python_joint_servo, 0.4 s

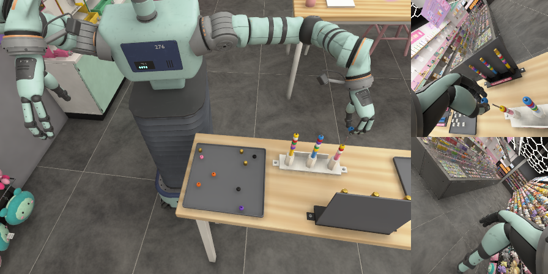R joints 138 56 -89 88 -112 99 -149, 527 -84 1250, 0 0 -100, 100 0 0, 81, tips 13 -10 103, 18 89 104, 3 90 105. L joints -19 80 45 103 98 -89 49, 395 591 1014, 0 0 -100, -92 -38 0, 9, tips 12 -27 104, 20 -50 105, 5 -48 105. Torso joints 216. Base. Camera 866 248 1592, -62 -9 -78, -3 100 -9
right.servo_j([2.411, 0.981, -1.559, 1.539, -1.951, 1.719, -2.597])
right.gripper.move(0.081)
right.move_thumb(0.013, -0.010, 0.103)
right.move_index(0.018, 0.089, 0.104)
right.move_middle(0.003, 0.090, 0.105)
left.servo_j([-0.327, 1.393, 0.787, 1.792, 1.715, -1.554, 0.858])
left.gripper.move(0.009)
left.move_thumb(0.012, -0.027, 0.104)
left.move_index(0.020, -0.050, 0.105)
left.move_middle(0.005, -0.048, 0.105)
torso.move(0.216)
base.move(0.000, 0.000, 0.000)

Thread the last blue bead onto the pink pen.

right.servo_j([2.409, 0.981, -1.559, 1.540, -1.951, 1.718, -2.596])
left.servo_j([-0.297, 1.347, 0.731, 1.802, 1.657, -1.526, 0.843])
left.gripper.move(0.008)
left.move_thumb(0.012, -0.028, 0.105)
left.move_index(0.020, -0.049, 0.105)
left.move_middle(0.005, -0.047, 0.106)
